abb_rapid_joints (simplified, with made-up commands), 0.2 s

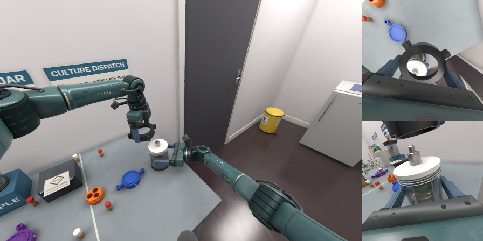R joints 47 1 -55 39 -48 53 -104, 556 125 72, 9 99 -12, 100 -9 0, 87. L joints 97 29 -103 68 -81 84 123, 576 192 190, 0 1 -100, 99 -10 0, 101. Torso joints 479. Base. Head 2 34. Camera 117 4 565, 83 3 -56, 4 -100 0
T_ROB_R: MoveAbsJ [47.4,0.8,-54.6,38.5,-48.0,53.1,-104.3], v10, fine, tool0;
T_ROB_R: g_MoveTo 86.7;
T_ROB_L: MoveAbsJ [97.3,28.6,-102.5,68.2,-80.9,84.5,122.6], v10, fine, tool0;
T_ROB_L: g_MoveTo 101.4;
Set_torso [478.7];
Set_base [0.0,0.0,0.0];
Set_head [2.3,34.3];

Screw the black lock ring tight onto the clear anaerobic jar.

T_ROB_R: MoveAbsJ [47.4,0.8,-54.6,38.6,-48.1,53.0,-104.3], v10, fine, tool0;
T_ROB_R: g_MoveTo 79.0;
T_ROB_L: MoveAbsJ [98.0,24.7,-102.0,70.4,-80.2,84.5,136.9], v300, fine, tool0;
T_ROB_L: g_MoveTo 94.0;
Set_base [-0.1,0.1,0.0];
